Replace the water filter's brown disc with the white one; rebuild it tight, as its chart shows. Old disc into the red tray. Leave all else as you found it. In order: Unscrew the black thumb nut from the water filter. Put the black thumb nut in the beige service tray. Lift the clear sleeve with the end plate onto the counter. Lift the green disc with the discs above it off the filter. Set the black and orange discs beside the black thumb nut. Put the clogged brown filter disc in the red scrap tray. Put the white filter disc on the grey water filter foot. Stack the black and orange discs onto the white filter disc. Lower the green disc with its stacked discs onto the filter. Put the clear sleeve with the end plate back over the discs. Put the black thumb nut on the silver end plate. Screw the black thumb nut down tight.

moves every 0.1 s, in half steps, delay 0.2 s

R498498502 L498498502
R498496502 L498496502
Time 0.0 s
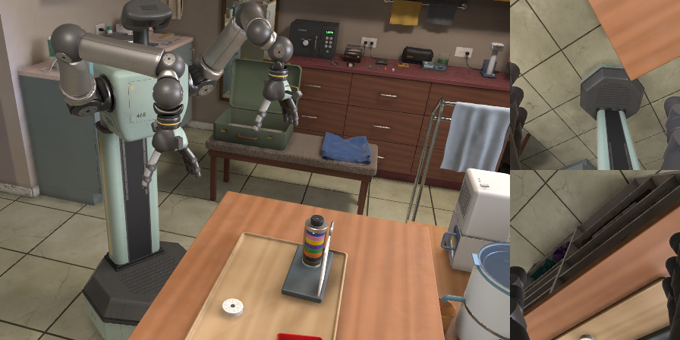C526 R450648528499600500577500564126t500425645i523574647m500574647r477574647e381567560 L523629594500600501423500436126t500576645i523426647m500426647r477426647e498557666

R498488502e506492499 L498488502e501492494
R500476502e506480499 L499476504e501480494
R499466504e506468499 L499466504e501468494
R497458504e506462501 L497458504e499464494
R498448502e508458503 L498448502e493458491
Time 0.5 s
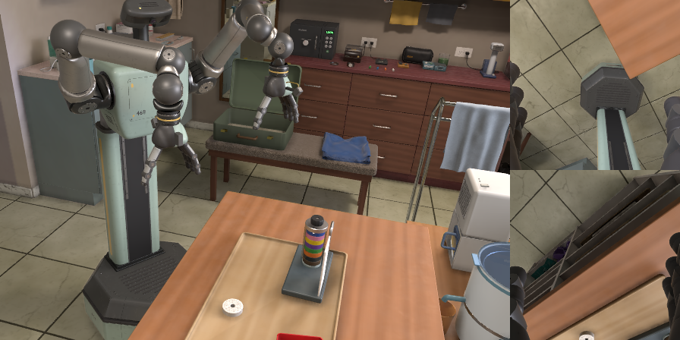C526 R450644528499600500577500564126t500425645i523574647m500574647r477574647e381564560 L523625594500600501423500436126t500576645i523426647m500426647r477426647e497555666

R498448502e510460504 L498450502e491460491
R500454502e508462501 L498454502e495462491
R500458502e508462501 L500458502e499462492
R500458502e506462499 L500460502e499462492
R499456504e506460499 L500456502e499460494
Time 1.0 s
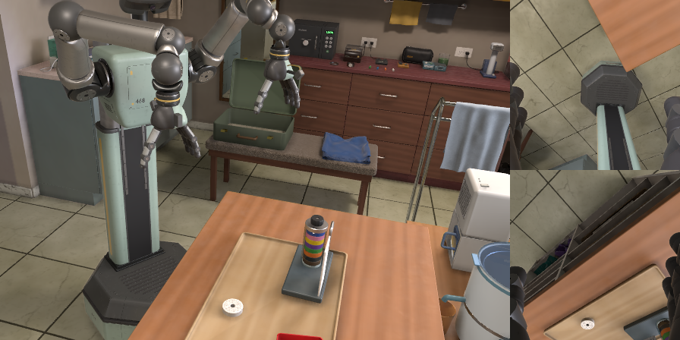C526 R450631528499600500577500564126t500425645i523574647m500574647r477574647e381552560 L523612594500600501423500436126t500576645i523426647m500426647r477426647e496543666

R497456504e506460499 L497456504e501462494
R498458502e506460499 L497458504e503462494
R500458502e506460499 L497460504e501462494
R500458502e508462499 L500458502e499462492
R500456502e506460499 L500456502e499460492
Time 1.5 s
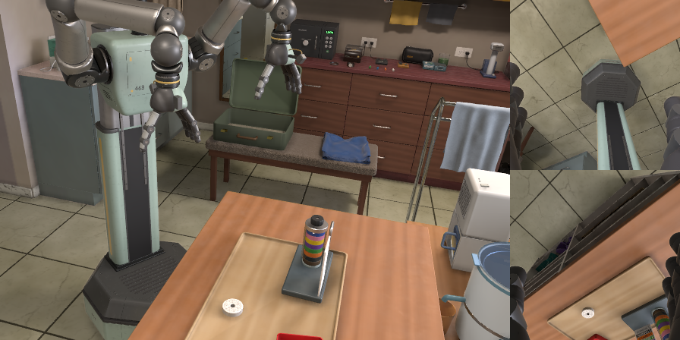C526 R450620528499600500577500564126t500425645i523574647m500574647r477574647e381541560 L523601594500600501423500436126t500576645i523426647m500426647r477426647e496531666

R497454504e506460501 L498454502e499460492
R497458504e506462499 L497458504e499462494
R498456502e506462501 L497458504e499462494
R498458502e508462499 L500458502e499462492
R500458502e508462499 L500458502e499462492
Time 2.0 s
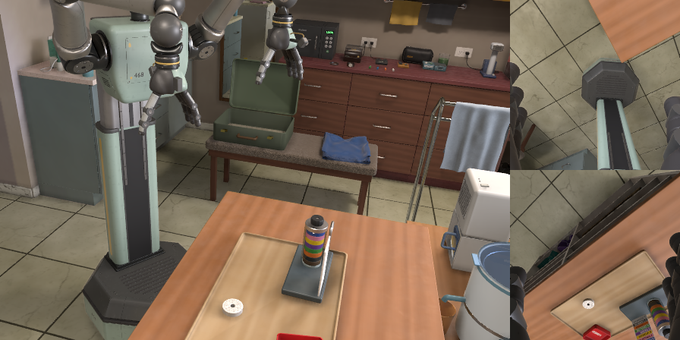C526 R450607528499600500577500564126t500425645i523574647m500574647r477574647e381527560 L523588594500600501423500436126t500576645i523426647m500426647r477426647e496518666

R500458502e508460499 L498458502e501462492
R497464504e507464497 L497464504e505464495
R497472504e505470495 L497474504e507468497
R497484504e507482497 L497484504e505482495
hold
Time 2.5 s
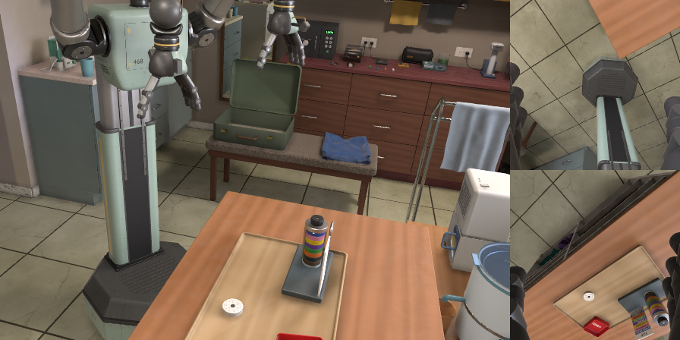C526 R450598528499600500577500564126t500425645i523574647m500574647r477574647e381518560 L523579594500600501423500436126t500576645i523426647m500426647r477426647e497509666

L500498502
hold
hold
hold
B500499500
R500498502 B502496502
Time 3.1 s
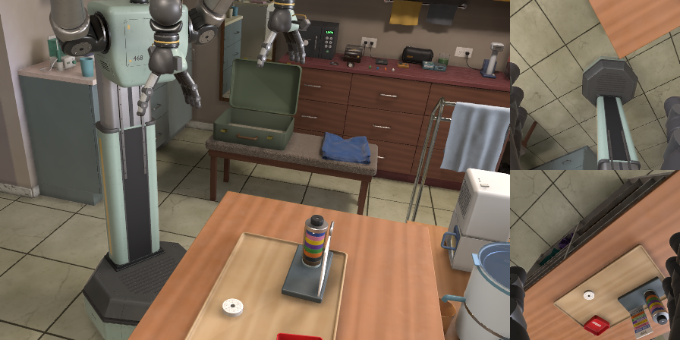C526 R450597528499600500577500564126t500425645i523574647m500574647r477574647e381515560 L523578594500600501423500436126t500576645i523426647m500426647r477426647e498506666

B506490506
B510483509
B513476512
B516471515
B519466518
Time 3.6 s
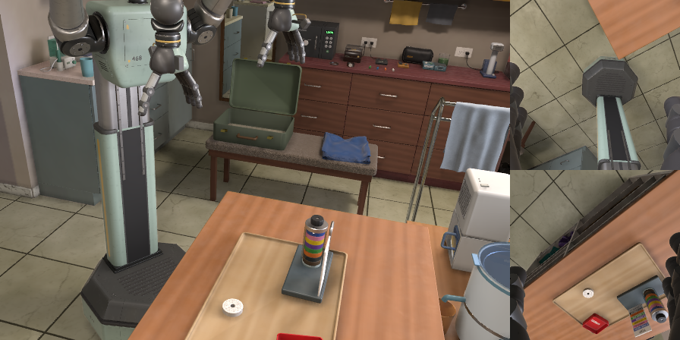C526 R452596525499600500575501566126t500425645i523574647m500574647r477574647e381516552 L523578592500600500424500434126t500576645i523426647m500426647r477426647e495506661

B522462520
B524458523
B527453525
B530448528
B532446529
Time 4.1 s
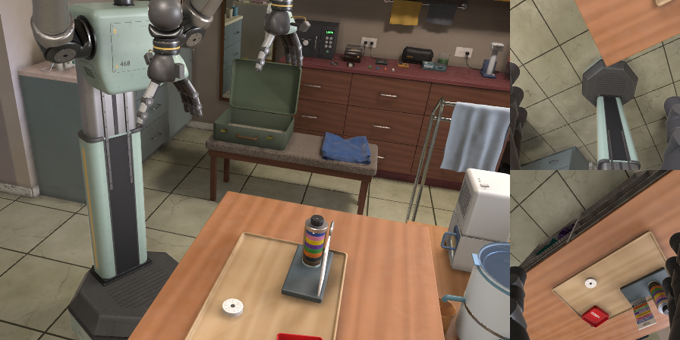C526 R454597508499600500571500570126t500425645i523574647m500574647r477574647e382516534 L521578580500600501429500430126t500576645i523426647m500426647r477426647e489506650

B533444530
B534441531
B535440533
B536439533
B537437534
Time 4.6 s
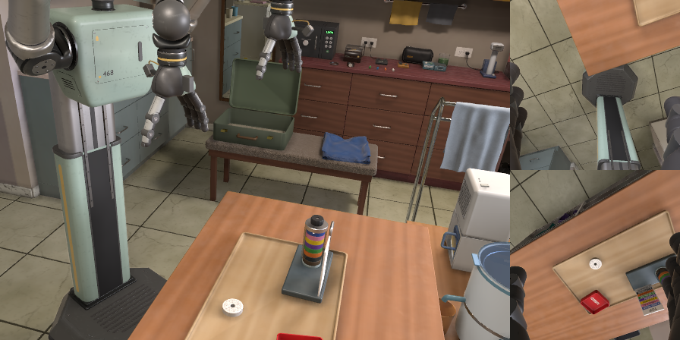C526 R461597482499600500563500578126t500425645i523574647m500574647r477574647e387516500 L520578561500600501437500422126t500576645i523426647m500426647r477426647e480506627

B536438534
B535440532
B535441531
B533443531
B532445530
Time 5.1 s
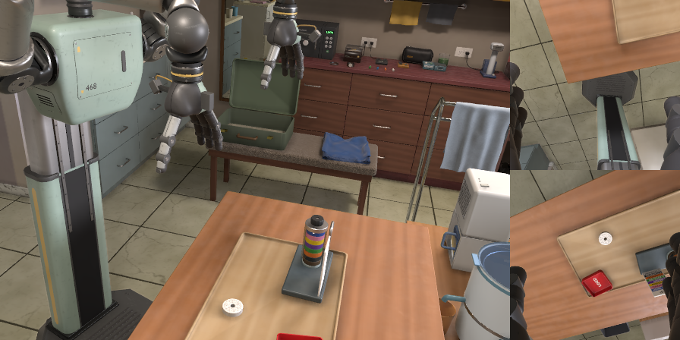C526 R473597455499600500552500585126t500425645i523574647m500574647r477574647e397516463 L521578540500600501448500415126t500576645i523426647m500426647r477426647e473506601

B530448528
B528451526
B525456524
B523460521
B520465518
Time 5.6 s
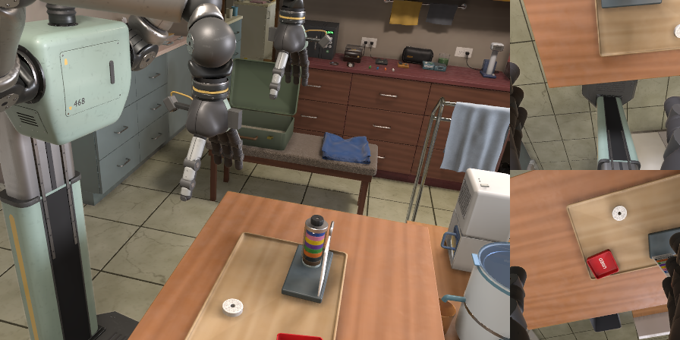C526 R486597432499600500542500591126t500425645i523574647m500574647r477574647e410515432 L524578522500600501458500409126t500576645i523426647m500426647r477426647e470506578

B517470516
B514475514
B510482510
B507488506
B503494503
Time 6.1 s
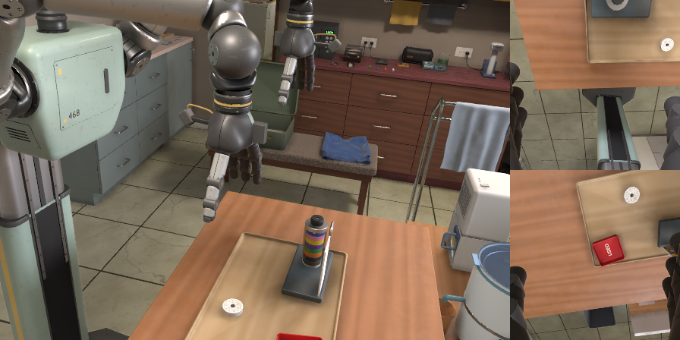C526 R495597419499600500536500593126t500425645i523574647m500574647r477574647e419515414 L527578512499600501464501407126t500576645i523426647m500426647r477426647e469506564

hold
hold
hold
hold
hold
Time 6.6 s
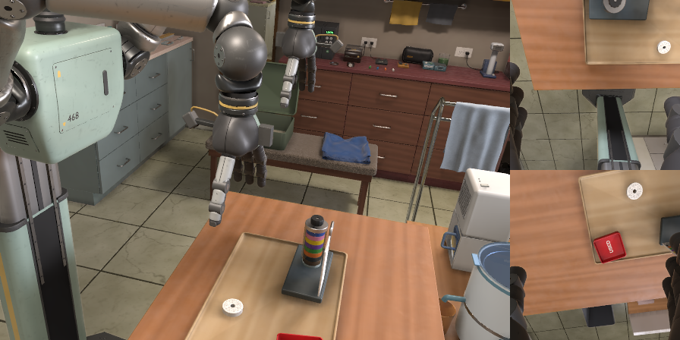C526 R496596418499600500535500594126t500425645i523574647m500574647r477574647e421515410 L527578510499600501465500406126t500576645i523426647m500426647r477426647e469506561

hold
hold
hold
hold
L498500502
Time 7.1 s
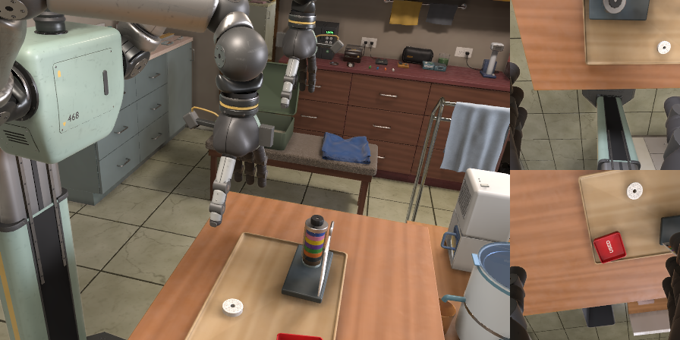C526 R497597417499600500535500594126t500425645i523574647m500574647r477574647e421515410 L527578510499600501465500406126t500576645i523426647m500426647r477426647e469506561

L503512496500502500500t500496500i500504500m500504500r500504500
L508528489500504500500t500493500i500507500m500507500r500507500e512512488
L513548482500508500500t500490500i500510500m500510500r500510500
L520566477500510500500t500489500i500510500m500510500r500510500
L525578472500512500500t500491500i500510500m500510500r500510500
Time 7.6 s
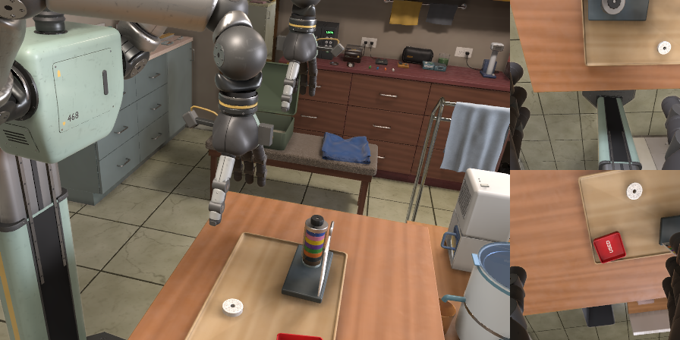C526 R496597417499600500535500594126t500425645i523574647m500574647r477574647e421516410 L529582509499600501463500407121t500570645i523432647m500432647r477432647e472508559

L527584468498514498500t500493500i500510500m500510500r500510500
L526588466498514498500t500494500i500511500m500511500r500511500
L525586468498514498500t500494500i500511500m500511500r500511500e547564469
L525588470500514500500t500493500i500511500m500511500r500511500e546572465
L527586470500514500500t500492499i500511500m500511500r500511500e537570459
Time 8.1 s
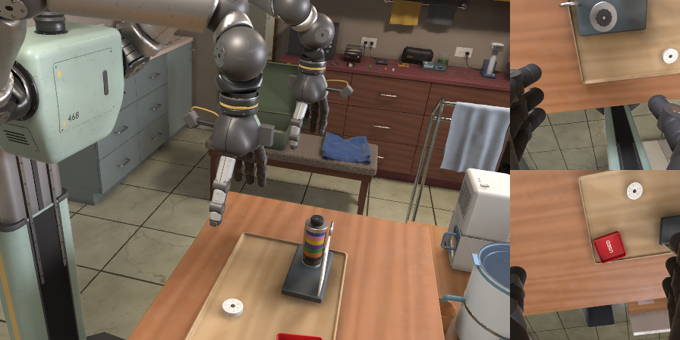C526 R497597417499600500535500594126t500425645i523574647m500574647r477574647e421515410 L536605500500600501452500412093t500559646i523448647m500448647r477448647e483521553

L527588468498514498500t500491499i500511500m500511500r500511500e535574457
L525586468498514498500t500491500i500512500m500512500r500512500e527574456
L523580471498512500500t500490500i500512500m500512500r500512500
L521572473498512500500t500490500i500505500m500505500r500505500
L515552480500510498500t500490500i500505500m500505500r500505500
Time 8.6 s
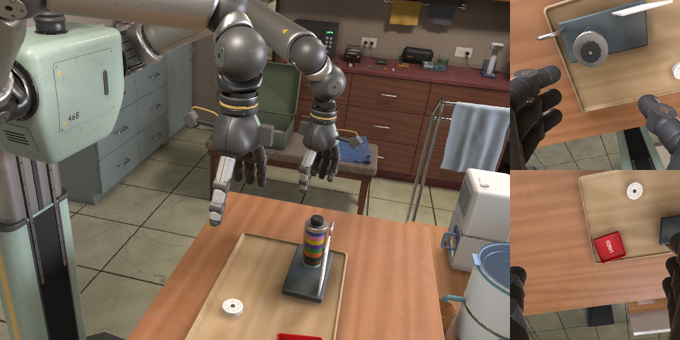C526 R497597417499600500535500594126t500425645i523574647m500574647r477574647e421516410 L544629491499600500440500420065t500548645i523465647m500465647r477465647e491540542

L508534489500506498500t500490500i500504500m500504500r500504500
L503514496t500489500
Lt500497499i500503499m500503499r500503499
L497498504t500487497i500508498m500508498r500508498
Lt500498500i500501500m500501500r500501500
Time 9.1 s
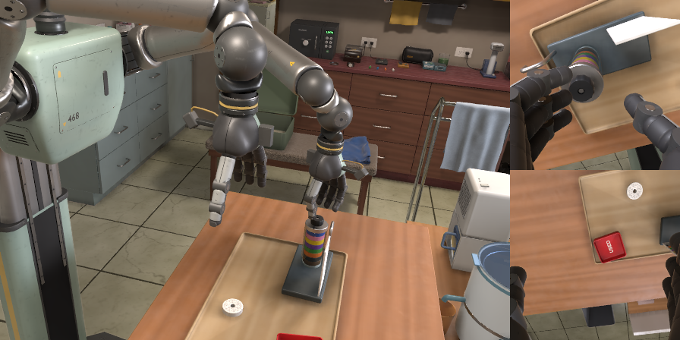C526 R497597417499600500535500594126t500425645i523574647m500574647r477574647e421515410 L548640486500600500436500424044t500534645i523472647m500472647r477472647e491546536

Lt500497500i500501500m500501500r500501500
Li500496501m500496501r500496501
L495498503
hold
Li500499500m500499500r500499500
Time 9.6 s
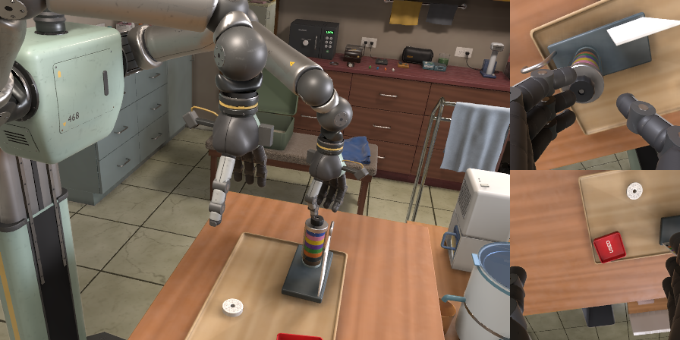C526 R497597417499600500535500594126t500425645i523574647m500574647r477574647e421516410 L548640487500600500436500423038t500529644i523474646m500474646r477474646e491546536

L495498503
hold
hold
L495502505500506500500
L496508510500516500500
L498512514500524500500
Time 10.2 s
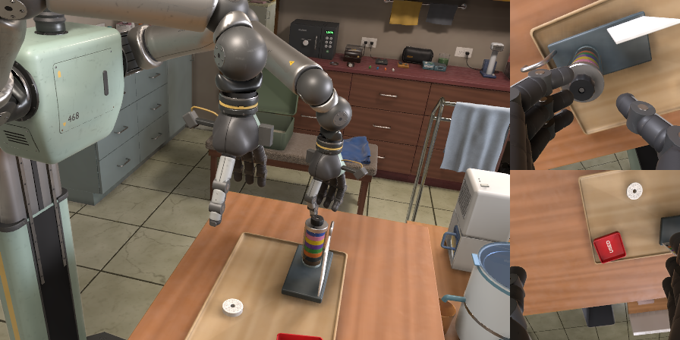C526 R497597417499600500535500594126t500425645i523574647m500574647r477574647e421516410 L547640487500600500434500425039t500529644i523472647m500472647r477472647e492546537

L497516516500530500500
L495518517500532500500
L497516518498530498500
L497518516498528498500
L496520512500522500500
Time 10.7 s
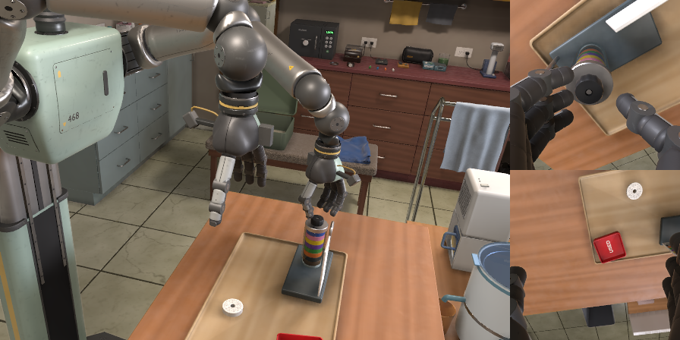C526 R497597417499600500535500594126t500425645i523574647m500574647r477574647e421516410 L547645491500600500417500445039t500529644i523472647m500472647r477472647e492545540

L497522508
L497522504500504500500
L498514502
hold
hold
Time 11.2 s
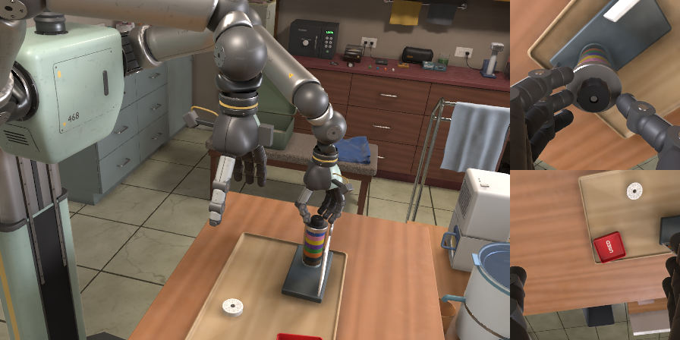C526 R497597417499600500535500594126t500425645i523574647m500574647r477574647e421516410 L547651492500600500411500454039t500529644i523472647m500472647r477472647e493547541

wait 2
L497500504t500499500i500502500m500502500r500502500
Lt500496500i500505500m500505500r500505500
Lt500492500i500505500m500505500r500505500
Lt500494501i500505500m500505500r500505500
L498498502i500505500m500505500r500505500
